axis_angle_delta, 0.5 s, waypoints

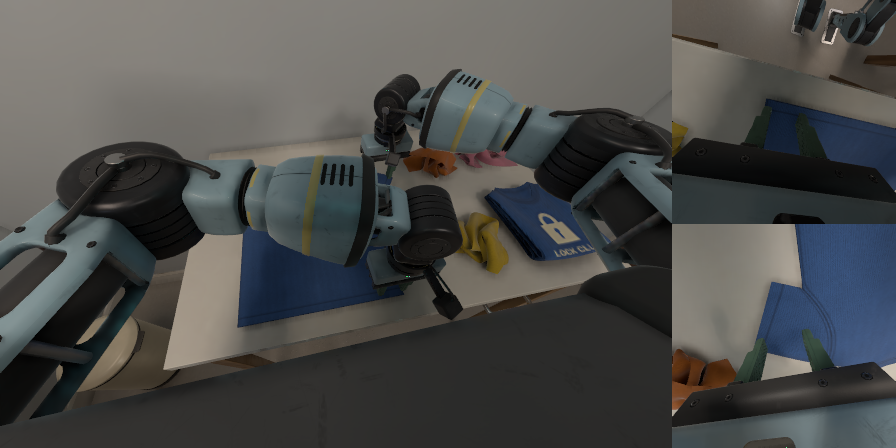R 628 -223 860, 8 -1 -100, 0 100 -1, 50. L 325 -153 853, -1 0 -100, -1 100 0, 35. Base. Head -11 54. Camera 192 -14 1282, 57 -12 -81, -20 -98 0

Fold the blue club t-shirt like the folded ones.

right position: 0.2 0.0 -2.0
left position: 0.0 0.0 -1.7; rotation: 0.50 -0.77 -0.39 0.1
base: 0.0 0.0 0.0
